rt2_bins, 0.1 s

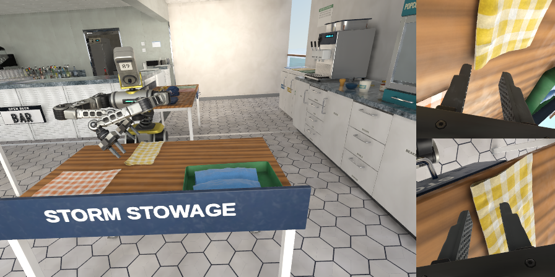R 252 44 865, 0 63 -77, -1 77 63, 35. L 523 50 863, 21 62 -75, -1 77 64, 35. Base. Camera 1621 593 1377, -93 -4 -38, -2 100 -6

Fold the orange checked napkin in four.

0 133 117 131 118 127 126 174 131 126 129 123 127 128 174 128 128 128
